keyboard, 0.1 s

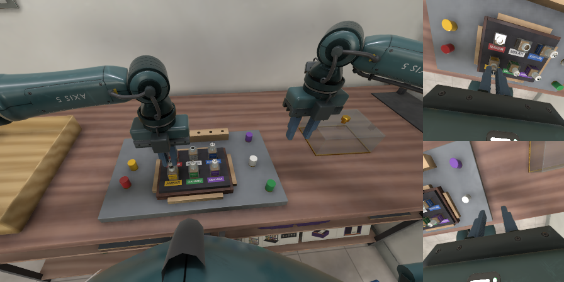R 219 317 340, 0 100 0, 100 0 10, 34. L -102 353 283, 0 100 0, 100 0 10, 11. Base. Camera 475, 0 71 70, 100 0 0

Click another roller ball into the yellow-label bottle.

L> d1 f2 x11
